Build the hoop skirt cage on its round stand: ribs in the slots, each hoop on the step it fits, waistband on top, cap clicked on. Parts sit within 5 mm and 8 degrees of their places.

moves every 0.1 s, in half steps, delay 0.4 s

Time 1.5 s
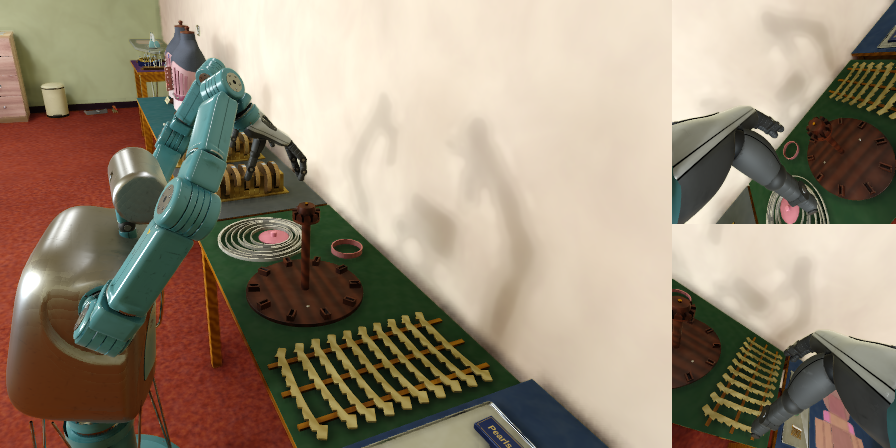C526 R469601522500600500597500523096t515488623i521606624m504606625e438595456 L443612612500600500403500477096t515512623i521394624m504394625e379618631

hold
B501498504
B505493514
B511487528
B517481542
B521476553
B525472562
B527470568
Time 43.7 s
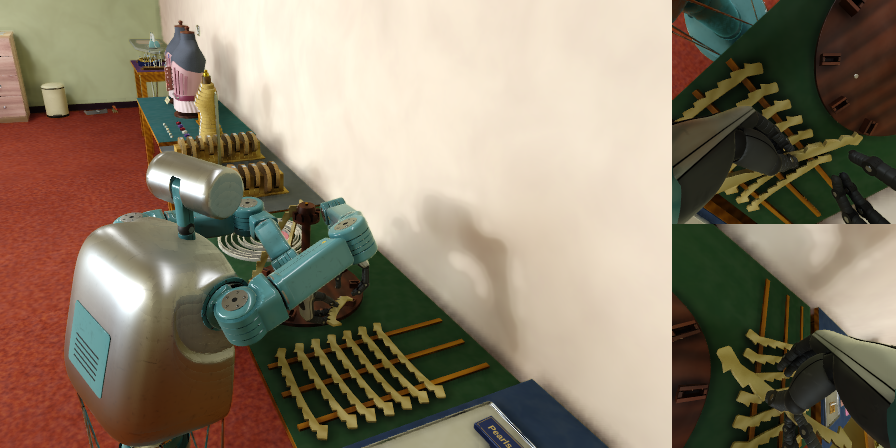C526 R517697557472591470594519472033t515523624i521571625m504571625e516634508 L506701537578540547532409525002t515462625i521444626m504445626e443655578

R519512488507486496500 L456470555472474498500
R519512488507486496500 L456470555470474498500
R519512488508486498500 L456472555470472498500
R519512486510486497500 L454472555472472498500
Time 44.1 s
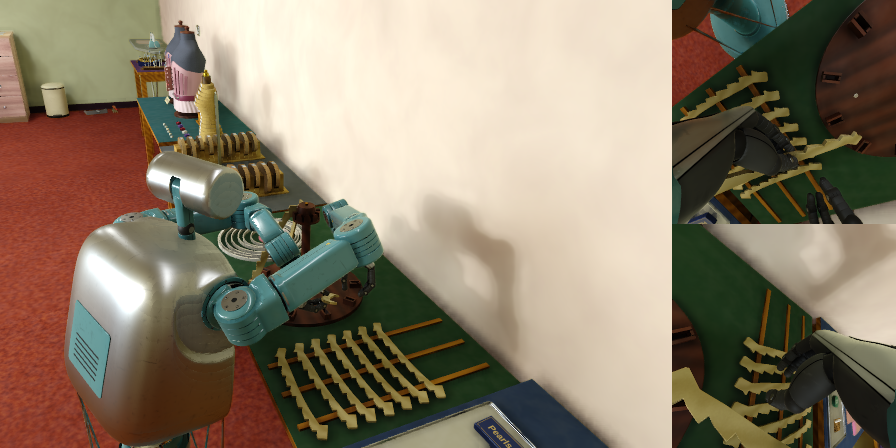C526 R522699555477594473597518482032t515523624i521570625m504571625e520633502 L497696546571548552525414545002t516462625i521444626m504445626e436654591

R519512486509488495500 L454470555472474498500
R519510488507488496500 L456470555472474498500
R519510488508486498500 L456472555472474498500
R519512486508486498500 L456472555472474496500
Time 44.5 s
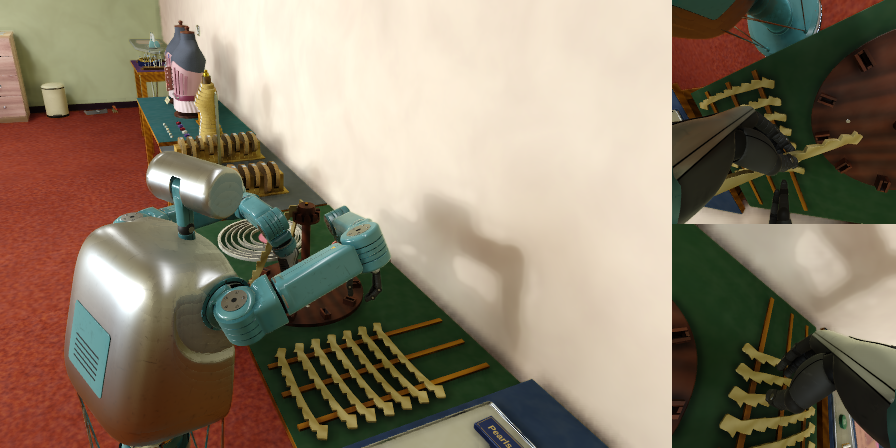C526 R526702553482596477598517493032t515523624i521570625m504571625e523633496 L487690558562558553512426566002t516462625i521444626m504445626e425655604

R519512486507486496500 L456470555470474496500
R519512488507486496500e511500467 L456472555470474498500
R521512487510486497500e509498468 L462476547472474498500
R521512486508486498500e511502466 L471480538472472498500
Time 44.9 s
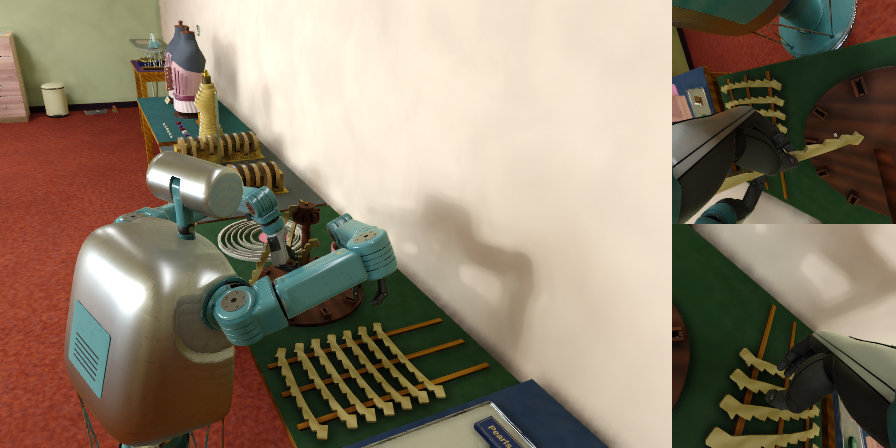C526 R530704550487597481599514504032t515523624i521570625m504571625e526634489 L477684570553567551496442581002t516462625i521444626m504445626e410658615

R519512486507488496500 L481484527473472500500
R519512488507488496500 L485488519475472499500
R519512488508486498500 L488488516474472497500
R519512486508486498500 L489488514474472497500
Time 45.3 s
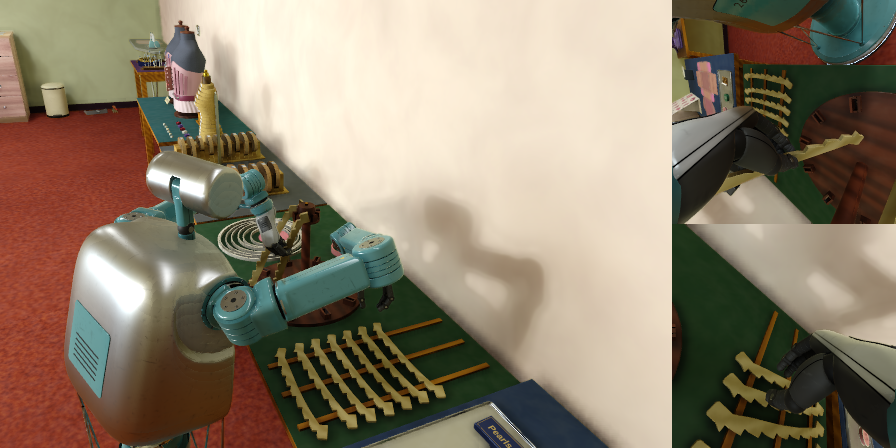C526 R535707548491599485598511515032t515523624i521570625m504571625e529634482 L468679579545577545478461589002t516462625i521444626m504445626e395660621

R521512486509486495500 L490490515474472497500
R521512486509486495500 L490490515472472498500
R519512486508486498500 L488490516473472500500
R519512488508488498500 L488492516475472499500
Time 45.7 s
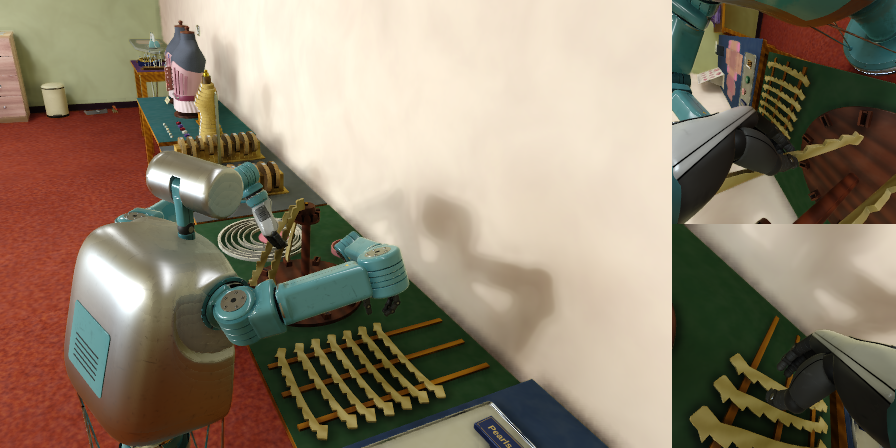C526 R539709545495599490596508525032t515523624i521570625m504571625e531636475 L465677583538585538459479589002t516462625i521444626m504445626e388662622

R519514488508488498500 L489500512479476498500
R517516489507488496500 L492506509482482497500
R514526490505490496500 L495518506489488499500e475508501
R508536493504494499500 L499528502
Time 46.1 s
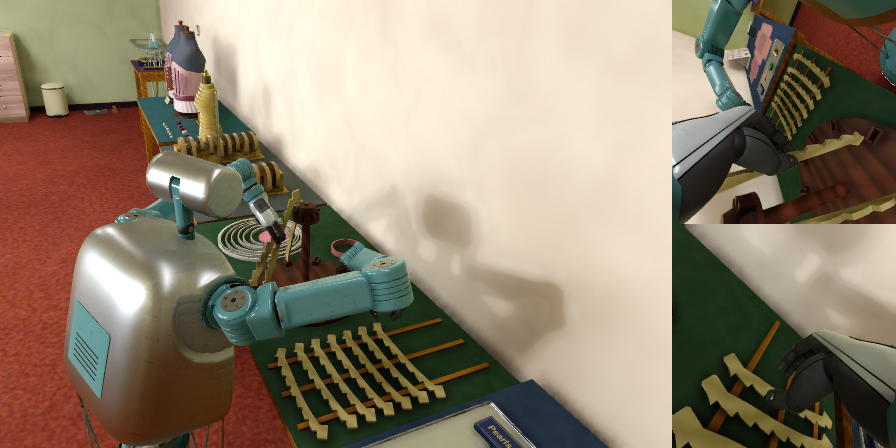C526 R544712543498600496593504535032t515523624i521570625m504571625e533639467 L462675586532591527440497580002t516462625i521444626m504445626e381665623

R504544499 L501532502
R502542499 L501530502500500500500
R500530500 L500520500
R500516500 L500512500
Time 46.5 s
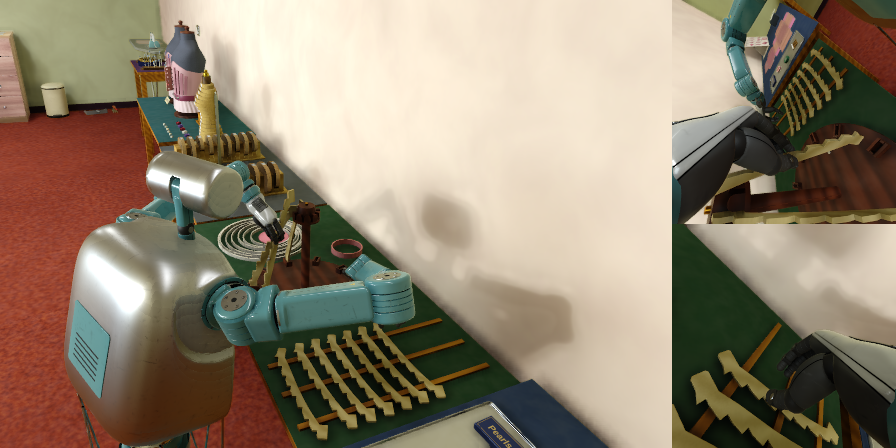C526 R546717541500600500591500542032t515523624i521570625m504571625e533643462 L461679587530593522433504574002t516462625i521444626m504445626e376667623

R500506500 L500504500
hold
hold
R500502500
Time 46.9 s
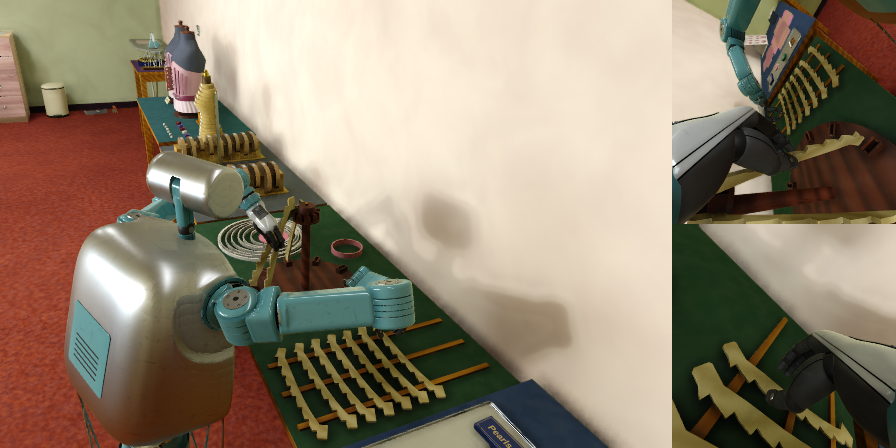C526 R547724541500600500591500542032t515523624i521570625m504571625e534646463 L461683587530593522433504574002t516462625i521444626m504445626e374669623

R500506500
R500514500 L500500500501502502500
R500522500 L500500500503506503500
R502524499 L500502500504506505500
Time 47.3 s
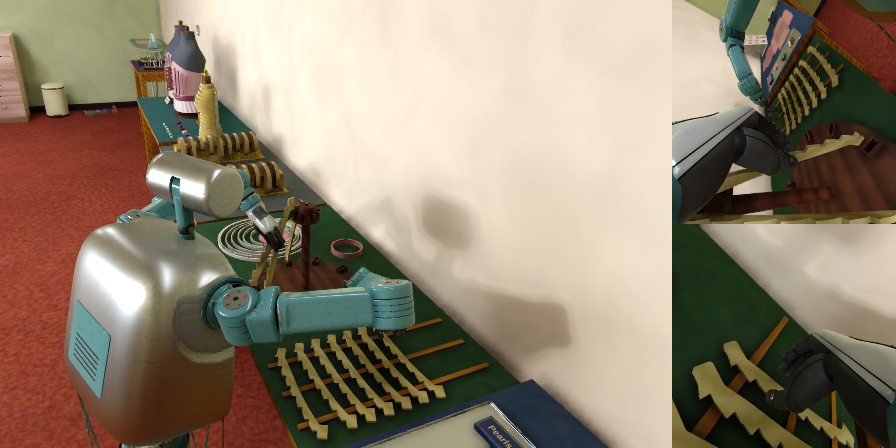C526 R547724541500600500591500542032t515523624i521570625m504571625e534646463 L461683587530593522433504574002t516462625i521444626m504445626e374669623

R500524500 L500502500504506505500
R500522500 L500500500503506503500
R500518500t500502500i500499500m500498500 L500500500503506503500
R500512500t500504500i500497500m500496500 L501504502503504503500
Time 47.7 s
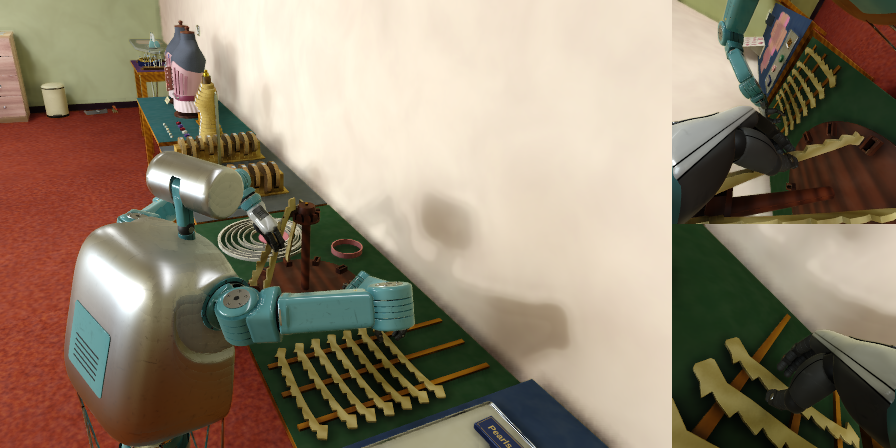C526 R547728541500600500591500542032t515523624i521570625m504571625e534648464 L461684587529593523435501576002t516462625i521444626m504445626e375669623

R500506500m500496500 L501506502501504504500
Rt500504500i500497500m500496500 L500510500501502502500
Ri500497500m500496500 L500514500
Rt500503500i500497500m500496500 L500516500
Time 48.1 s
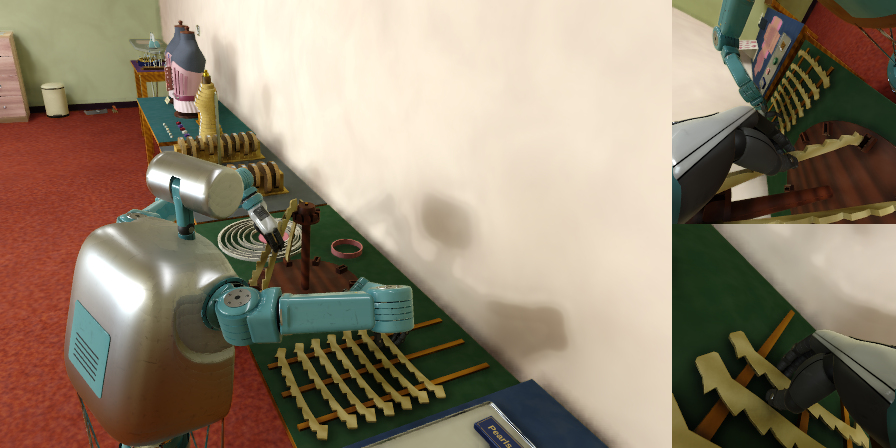C526 R547732541500600500591500542029t515525624i521569625m504569625e534651465 L461684587527593524438498579002t516462625i521444626m504445626e377668623

Rt500498500i500497500m500501500 L500516500
Ri500496500 L500516500
Rt499500500i500501500m500499500 L500516500
Rt500508498i500498499m500497499 L500512500
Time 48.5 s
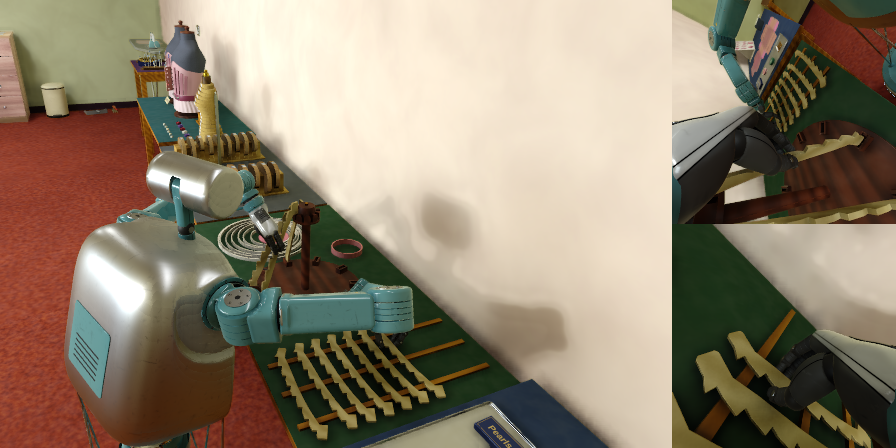C526 R547732541500600500591500542023t515528624i521566625m504565625e535651465 L461687587527593524439497579002t516462625i521444626m504445626e377670623

Rt501515497i500495499m500494499 L500506500
Rt502517495i500490497m500494498
Rt501515496
Rt501515496i499489497m501493498
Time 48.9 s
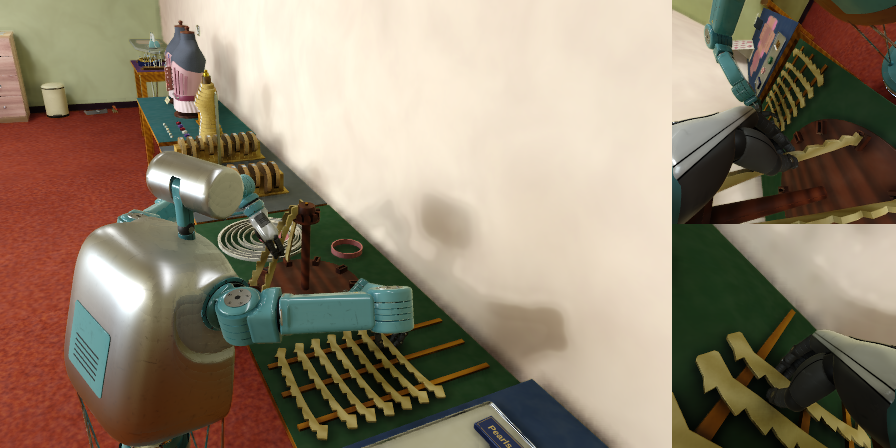C526 R547732541500600500591500542023t515527624i521565625m504565625e535651465 L461690587527593524439497579002t515462625i521444626m504445626e376671623

Ri499490497
Lt499496499m500501500
R500496500 Lt500499500i500501500
R500490500 Lt500501500i500499500m500499500
